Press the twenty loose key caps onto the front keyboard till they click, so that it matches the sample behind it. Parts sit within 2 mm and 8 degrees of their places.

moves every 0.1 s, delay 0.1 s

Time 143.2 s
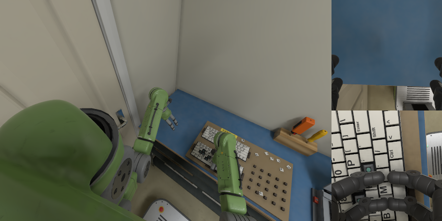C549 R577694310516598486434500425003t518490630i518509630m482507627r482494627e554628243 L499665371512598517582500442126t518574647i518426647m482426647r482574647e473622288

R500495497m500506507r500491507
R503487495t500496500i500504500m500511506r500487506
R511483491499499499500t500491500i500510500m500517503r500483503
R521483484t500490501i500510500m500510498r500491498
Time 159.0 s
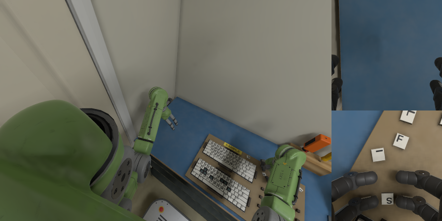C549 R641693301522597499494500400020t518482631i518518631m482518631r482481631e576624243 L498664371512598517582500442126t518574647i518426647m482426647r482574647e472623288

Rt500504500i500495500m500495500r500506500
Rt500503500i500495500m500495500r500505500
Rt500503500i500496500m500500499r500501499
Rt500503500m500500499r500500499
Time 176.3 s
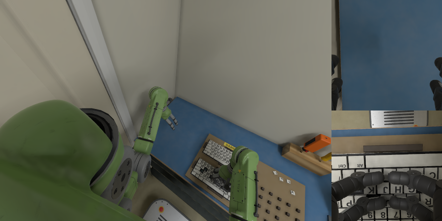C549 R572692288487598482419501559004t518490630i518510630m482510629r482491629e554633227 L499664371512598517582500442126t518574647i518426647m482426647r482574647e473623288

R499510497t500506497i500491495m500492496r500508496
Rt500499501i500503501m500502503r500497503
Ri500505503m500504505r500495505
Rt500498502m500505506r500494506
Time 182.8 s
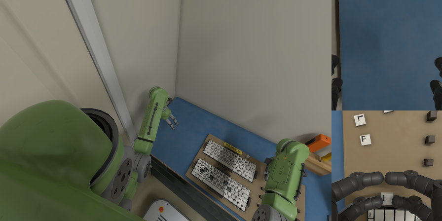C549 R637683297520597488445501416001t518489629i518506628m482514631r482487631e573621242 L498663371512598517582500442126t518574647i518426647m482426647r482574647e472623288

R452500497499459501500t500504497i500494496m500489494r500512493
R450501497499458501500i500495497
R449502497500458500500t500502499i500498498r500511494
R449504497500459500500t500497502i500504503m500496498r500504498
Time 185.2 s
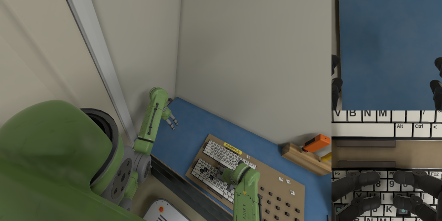C549 R582692294512597519583501444015t518484630i518516630m482515630r482484630e548625210 L499664371512598517582500442126t518574647i518426647m482426647r482574647e473623289

R501497501
R501499501i500495500r500505500
R500501500t500501499i500497498m500497498r500503498
R500503499t500498500i500499500m500499500r500501500
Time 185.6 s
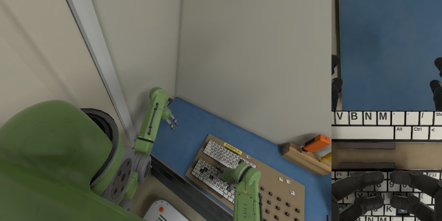C549 R583691295512597519583500444005t518490630i518511630m482511630r482488631e548625211 L499664371512598517582500442126t518574647i518426647m482426647r482574647e473623289

R500506499t500500499i500498499m500498499r500502499
R500508499t500503499i500495498m500495498r500505498
R499510498t500506497i500491495m500491496r500509496
R499510497
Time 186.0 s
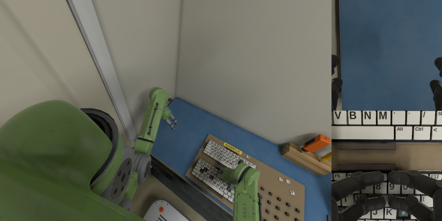C549 R583693295512597519583501444002t518490629i518508629m482509628r482491628e548626211 L499664371512598517582500442126t518574647i518426647m482426647r482574647e473623289

Rt500498502i500504503m500504504r500496504
Rm500505505r500495505
Rm500506506r500495506
Ri500502501m500507507r500494507
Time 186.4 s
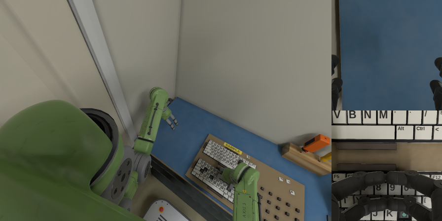C549 R583693295512597519583501444000t518492630i518507629m482506627r482493627e549626212 L499664371512598517582500442126t518574647i518426647m482426647r482574647e473623289

Rr500493507
Rm500508508r500492507
R500501497m500509508r500491507
R500492496t500499500i500501500m500511508r500490507
R508486497500503500500t500494500i500506500m500516505r500484505
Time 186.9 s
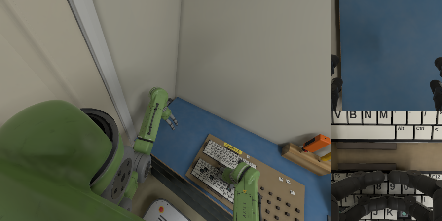C549 R583692295512598519583500444003t518490631i518510631m482508630r482492630e549625212 L499664371512598517582500442126t518574647i518426647m482426647r482574647e473623289

R519484498501508500500t500491500i500509500m500515501r500488500
R535485499501516499500t500493500m500504497r500496497
R549488498500523499500m500498496r500502496
R557491497500526500500m500495497
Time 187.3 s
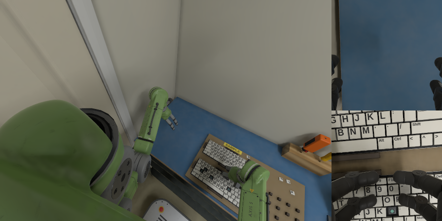C549 R591687294514597518575501434018t518482631i518517631m482523634r482478633e549624213 L499664371512598517582500442126t518574647i518426647m482426647r482574647e473623289

R559493497500526500500m500497498
R559495496499526500500
R558497496499527499500
R557498496500527499500
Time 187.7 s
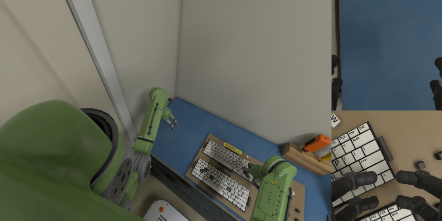C549 R616684293519598510545501410021t518482631i518519631m482519631r482481631e558624225 L499664371512598517582500442126t518574647i518426647m482426647r482574647e473623288

R557498496500527499500
R556500496500526499500
R556502496500526498500
R556504496500527498500
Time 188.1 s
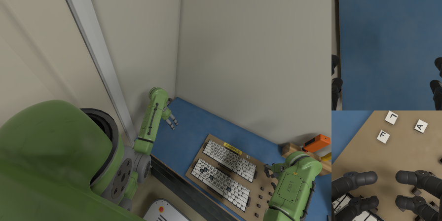C549 R641684292521598502506500400021t518482631i518519631m482519631r482481631e573621236 L498664371512598517582500442126t518574647i518426647m482426647r482574647e472623288

R555506497500527499500
R546509498500522499500
R533511498501516499500
R517508498501509499500
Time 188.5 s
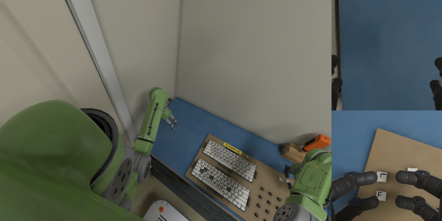C549 R664687290520598493469499405021t518482631i518519631m482519631r482481631e592615246 L498664371512598517582500442126t518574647i518426647m482426647r482574647e472623288

R505502499
hold
hold
hold
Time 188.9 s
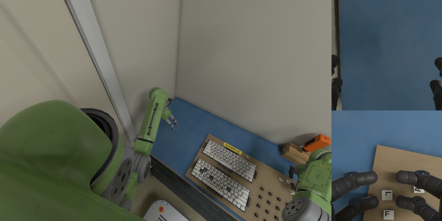C549 R669689290520598492461500408021t518482631i518519631m482519631r482481631e596613248 L498664371512598517582500442126t518574647i518426647m482426647r482574647e472623288

hold
hold
R499500500
hold
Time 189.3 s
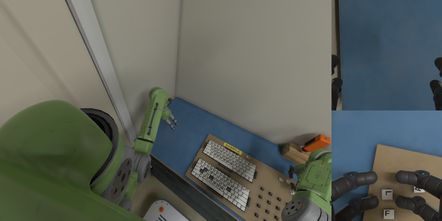C549 R669689290521597492461500408021t518482631i518519631m482519631r482481631e596613248 L498664371512598517582500442126t518574647i518426647m482426647r482574647e472623288

hold
R498504499
R498509499
R499509499
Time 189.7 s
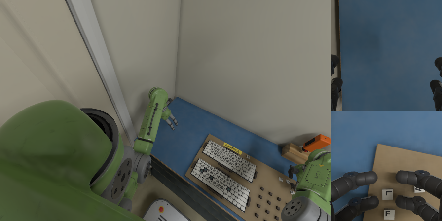C549 R669690290521597492461500408021t518482631i518519631m482519631r482481631e596613249 L498664371512598517582500442126t518574647i518426647m482426647r482574647e472623288

R499506499t500502500i500497500m500497500r500503500
R499504499t500504500i500495500m500495500r500505500
R499502499t500504500i500495500m500495500r500505500
R499500499t500504500i500495500m500495500r500505500
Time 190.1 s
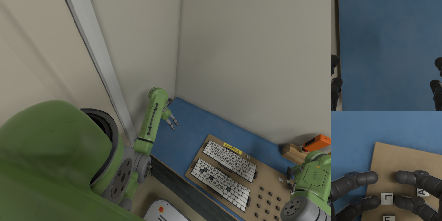C549 R668694290521598492461500408017t518483631i518517631m482517631r482483631e596614249 L498664371512598517582500442126t518574647i518426647m482426647r482574647e472623288

Rt500503500i500495500m500495500r500505500
Rt500503500i500496500m500500499r500500499
Rt500504500m500500499r500500499
Rt500500499i500498498m500496498r500504498
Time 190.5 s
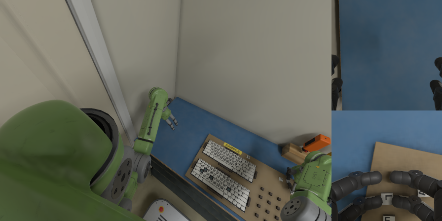C549 R669694290521597492461500408008t518487631i518512631m482514631r482486631e596614249 L498664371512598517582500442126t518574647i518426647m482426647r482574647e472623288

Rt500501498i500496497m500493497r500507497
R499498499t500500498
R499496499i500497498r500507497
R499491499t500501499i500497499m500492496r500508496
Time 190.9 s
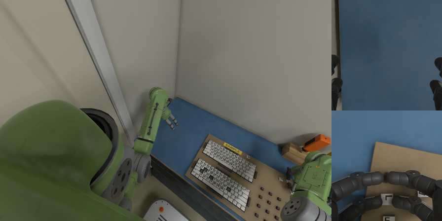C549 R668694290521598492461500408002t518489629i518507628m482514631r482486631e596614249 L498664371512598517582500442126t518574647i518426647m482426647r482574647e472623288

R499487499t500501499i500497499m500491496r500509496
R499490499t500502499i500497499m500490495r500510495
Ri500497499m500489495r500511495
Rt500502499i500497498m500489494r500512494
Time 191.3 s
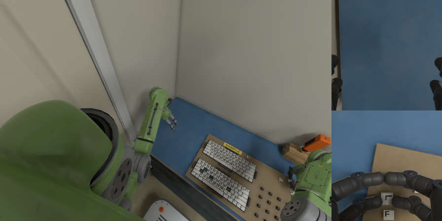C549 R669690290521597492461501408000t518490628i518505627m482514631r482486631e595613248 L498664371512598517582500442126t518574647i518426647m482426647r482574647e472623288

Rt500500499i500500499m500491495r500509495
R498498499500501500500t500497501i500505502m500496498r500504498
R492494498500508500500
R484490496500516500500t500499501i500502501m500494497r500506497
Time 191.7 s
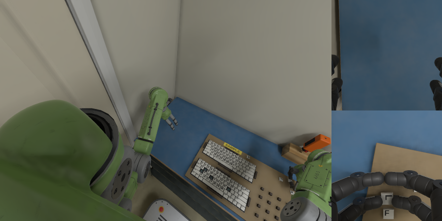C549 R668689290520597491459500409001t518489628i518506628m482514631r482486631e595613248 L498664371512598517582500442126t518574647i518426647m482426647r482574647e472623288

R474488493500527500500t500503499i500496498m500490495r500510495
R464490491500536500500t500504498i500493497m500488494r500512494
R460492491499541500500i500494497
R459494493499542501500t500502499i500497498r500512493
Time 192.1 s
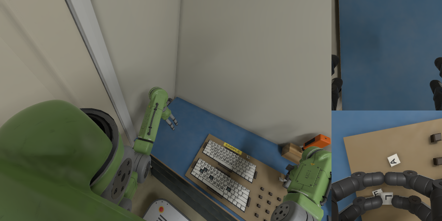C549 R656685287516598484424501435000t518491628i518504627m482514631r482486631e589616246 L498664371512598517582500442126t518574647i518426647m482426647r482574647e472623288

R459496494499541501500t500498501i500503502m500494497r500506497
R458497494499541501500t500497502i500505503m500496498r500504498
R458497494500542501500i500504502
R458498495500542501500t500501500i500499499m500492496r500508496
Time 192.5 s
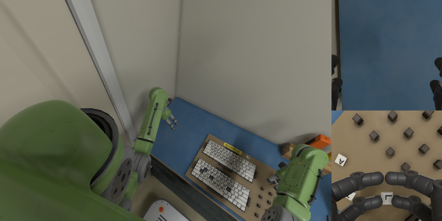C549 R640684284505597478402501483001t518489629i518506628m482514631r482486631e582619244 L498664371512598517582500442126t518574647i518426647m482426647r482574647e472623288

R459499496499541501500t500504497i500494496m500489493r500512493
R459499497499541501500m500488493
R459500499500541501500
R459500499500542501500t500500501i500500501m500491495r500509495
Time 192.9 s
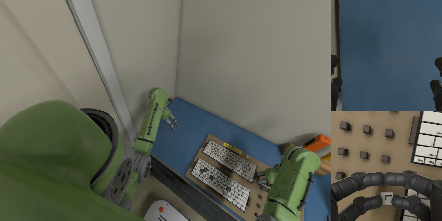C549 R620683283490598480413501550000t518491627i518504626m482513631r482486631e574624239 L498664371512598517582500442126t518574647i518426647m482426647r482574647e472623288

R460501500500542501500t500497502i500505503m500496498r500504498e483508485 Le500501501
R461502500500541501500
R462502500500541502500t500499501i500502501m500494497r500506497
R462503501500541502500t500503499i500496498m500490495r500510495
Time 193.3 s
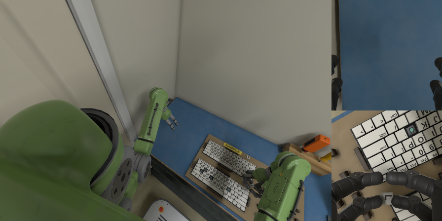C549 R603684283481598490458501591003t518489629i518508629m482513631r482486631e566629232 L498664371512598517582500442126t518574647i518426647m482426647r482574647e472624288

R463504502500541501500t500504497i500493496m500488493r500512493
R465505501500541500500
R466506501501541501500t500502499i500497498
R468507501501539501500t500498502i500503502m500494497r500506497
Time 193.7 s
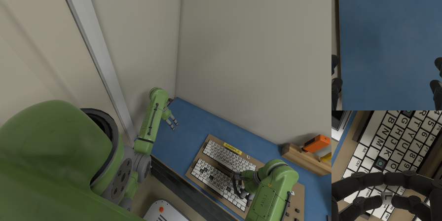C549 R587686285479598503519501598000t518491627i518504627m482513631r482486631e557638223 L499664371512598517582500442126t518574647i518426647m482426647r482574647e473624288

R475509500500532501500t500497502i500505503m500496498r500505498
R483510500500522501500i500504502
R491507500501512501500t500501499i500499499m500492496r500508495
Rt500504497i500494496m500489493r500512493
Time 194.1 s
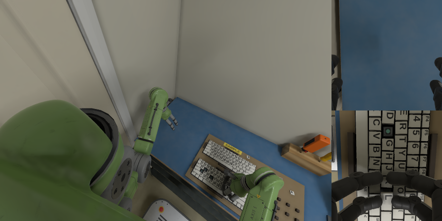C549 R578689285481598512555501584003t518489629i518507629m482513631r482486632e550644214 L499664371512598517582500442126t518574647i518426647m482426647r482574647e473624289

R500500499500500500500
Rt500502499
Rt500500501i500500501m500491495r500509495
Rt500497502i500505503m500496498r500504498
hold
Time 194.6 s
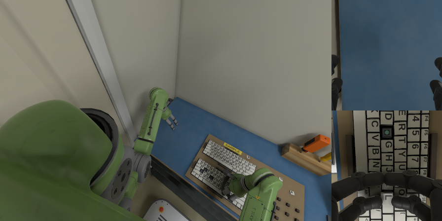C549 R577690285481597512558501582000t518491628i518504627m482513631r482486631e549644213 L499664371512598517582500442126t518574647i518426647m482426647r482574647e473624288

R500499499t500499501i500502501m500494498r500506497
R500499498t500502499i500496498m500491495r500510495
Rt500504498i500493496m500488494r500512493
hold
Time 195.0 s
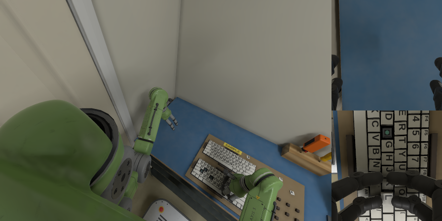C549 R577690285481597512558501582002t518489629i518507629m482513631r482486631e549644213 L499664371512598517582500442126t518574647i518426647m482426647r482574647e473624288

Ri500497498
Rt500498501i500503502m500494497r500506497
R501501500t500497502i500505503m500496498r500504498
R501505500t500497501i500504502
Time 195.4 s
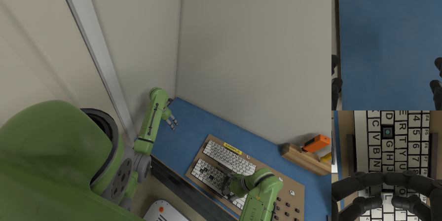C549 R577690285481597512558501582000t518490629i518505628m482513631r482486631e549644213 L499664371512598517582500442126t518574647i518426647m482426647r482574647e473624289

R501506500i500503501
R500504499t500498501i500505501m500499499r500501499
R500502499t500497501i500507501m500502499r500499499
Rt500496501i500507501m500503499r500498499
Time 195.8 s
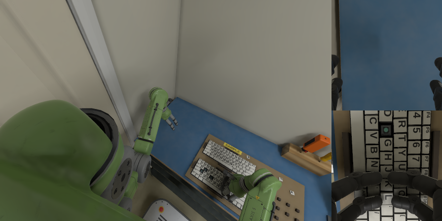C549 R578692285481597512558501582007t518487630i518510630m482513631r482486631e549645213 L499664371512598517582500442126t518574647i518426647m482426647r482574647e473624288

Rr500497500
Rr500498500
R500498499
R500496499
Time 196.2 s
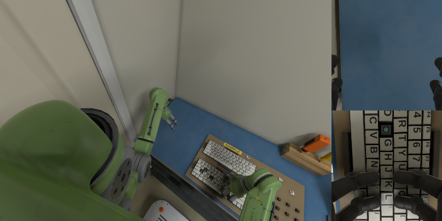C549 R578692285481597512558501582016t518484631i518516630m482516630r482484631e549645213 L499664371512598517582500442126t518574647i518426647m482426647r482574647e473624289

R499496499t500506500i500495500m500495500r500505500
R498497500
R497499501i500495500r500505500
R498501501t500500499i500498499m500498499r500502499
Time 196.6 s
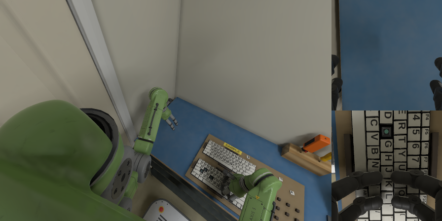C549 R577691286481597512558501582009t518488631i518513631m482513630r482487631e549645213 L499664371512598517582500442126t518574647i518426647m482426647r482574647e473624289

R499503499t500502498i500495497m500495497r500505497
R500505498t500499500i500499500m500499500r500501500
R500507498t500501500i500496499m500496499r500504499
R500508499t500500502i500501502m500501502r500499502
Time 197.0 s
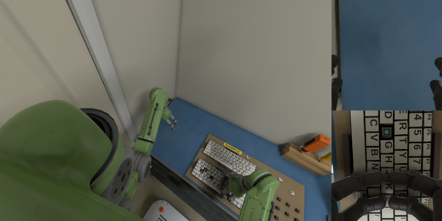C549 R577693286481597512558501582003t518489630i518509629m482509629r482491629e549645213 L499664371512598517582500442126t518574647i518426647m482426647r482574647e473624289

R499509498t500501499i500498499m500499500r500502500
R499508498t500500501i500502501m500502503r500498503
hold
Rt500500501m500503504r500498504
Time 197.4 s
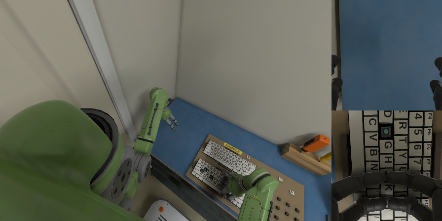C549 R578694286482598513558500582002t518490630i518508629m482508627r482492627e550645214 L499664371512598517582500442126t518574647i518426647m482426647r482574647e473624289

Rm500503505r500497505
Rm500504506
Rr500497506
R499502497m500505506
R499493497m500506506r500496506
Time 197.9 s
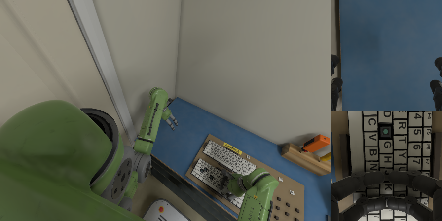C549 R578693286483598512558500582003t518490631i518510630m482508629r482492629e550645214 L499664371512598517582500442126t518574647i518426647m482426647r482574647e473624289

R505486497500496501500t500494500i500506500m500512505r500488505
R517483497501489501500t500491500i500509500m500513501r500488501
R532484495500478501500m500506498r500493498
R548487492500468500500m500501497r500498497
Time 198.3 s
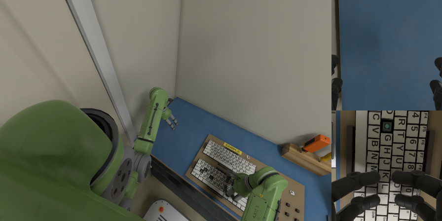C549 R580688285481597511551500586013t518485631i518514630m482518634r482483634e551644215 L499664371512598517582500442126t518574647i518426647m482426647r482574647e473624288

R558490491500462500500t500499500
R563493491500459500500r500501499
R564495490499459499500m500499499
R564497490499459499500
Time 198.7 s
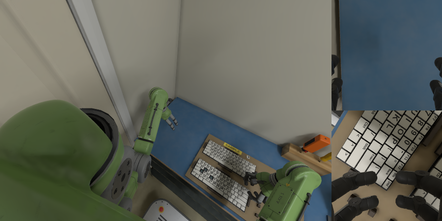C549 R607684281476597498492500600021t518481631i518519630m482519631r482481631e564635228 L499664371512598517582500442126t518574647i518426647m482426647r482574647e473624288

R565499490500459499500
R566500491501459498500
R566502491500459498500e543474521 Le500501501
R567505492500459498500
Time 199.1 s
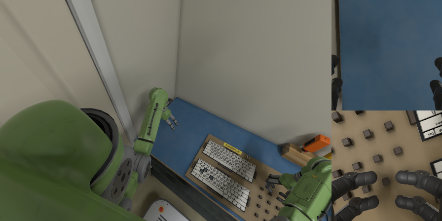C549 R635684277481597485437499577021t518481631i518519630m482519631r482481631e583624238 L498664371512598517582500442126t518574647i518426647m482426647r482574647e472624288

R559508494501464498500
R545511496501473498500
R527510497500483498500
R511504499
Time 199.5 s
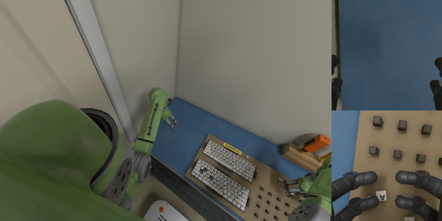C549 R658689274489597479408499540021t518481631i518519630m482519631r482481631e600614245 L498664371512598517582500442126t518574647i518426647m482426647r482574647e472624288

R501500500501498498500
hold
hold
R499505500
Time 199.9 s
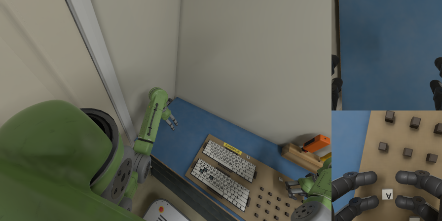C549 R660689274492597479407500537021t518481631i518519630m482519631r482481631e602613246 L498664371512598517582500442126t518574647i518426647m482426647r482574647e472624288

R498511501
R498511500
R499507500t500503500i500498500m500497500r500503499
R499503499t500505500i500495500m500495500r500506499
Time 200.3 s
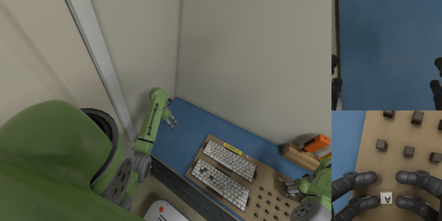C549 R659693275492597479407500537021t518481631i518519630m482518631r482481631e602614246 L498664371512598517582500442126t518574647i518426647m482426647r482574647e472624288

R498501499m500495500
Rt500504500i500495500m500495500r500505500
Rt500503500i500495500m500495500r500505500
Rt500503500m500500499r500499500
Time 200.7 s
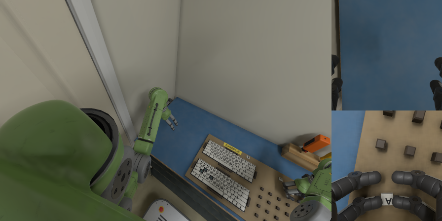C549 R660694275492597479407500537010t518487631i518513630m482514631r482486631e602614247 L498664371512598517582500442126t518574647i518426647m482426647r482574647e472624288

R499500499t500499500i500499500m500498499r500501499
Rt500500498i500498498m500495497r500505497
Rt500501498i500497497m500494497r500507497
R499498499i500497498
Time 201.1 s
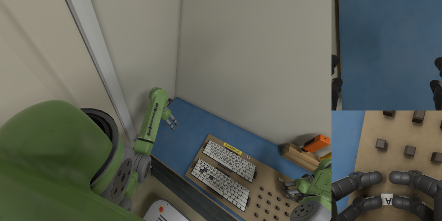C549 R660694275492597479407500537006t518488630i518510629m482514631r482486630e602614247 L498664371512598517582500442126t518574647i518426647m482426647r482574647e472624288

R499496499i500497499m500493497r500507497
R499491499t500501499m500492496r500508496
R499487499t500502499i500497499m500491496r500509496
R499490499m500490495r500510495
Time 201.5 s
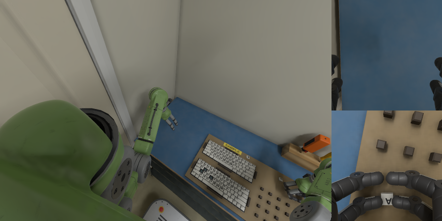C549 R660692275492597479407500537001t518490628i518507628m482514631r482486631e601614246 L498664371512598517582500442126t518574647i518426647m482426647r482574647e472624288

Rt500502499i500497498m500489495
Ri500497498m500489494r500511494
Rt500502499m500488494
hold
Rt500498501i500504502m500494497r500506497
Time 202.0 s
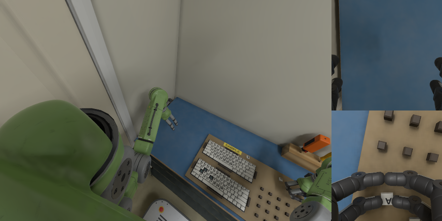C549 R660690275492597479407500537000t518491628i518505627m482514631r482486631e601614246 L498664371512598517582500442126t518574647i518426647m482426647r482574647e472624288

Rt500496502i500505503m500496498r500504498
R498498499
Rt500501500i500499499m500492496r500508496
Rt500504498i500494496m500489494r500511494
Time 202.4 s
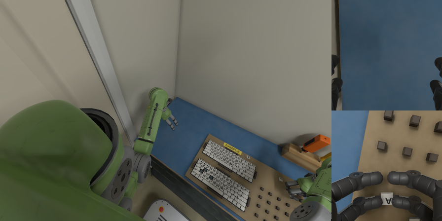C549 R659690275492597479407500537005t518488629i518509629m482514631r482486631e601614246 L498664371512598517582500442126t518574647i518426647m482426647r482574647e472624288

R499499500m500488494r500512494
Ri500496498
R493496501
R482490503500501500500t500498501i500504502m500494497r500506497
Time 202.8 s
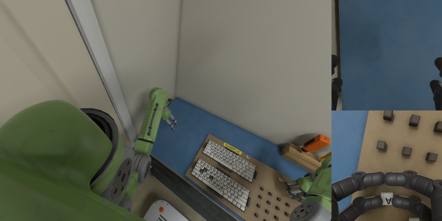C549 R659690275492597479407500537000t518491628i518505626m482514631r482486631e601614246 L498664371512598517582500442126t518574647i518426647m482426647r482574647e472624288

R468487506500502499500t500496502i500505503m500496498r500504498
R453488510500503500500
R443490512500504500500t500501500i500499500m500492496r500508496
R440493513499504501500t500504498i500494497m500489494r500511494
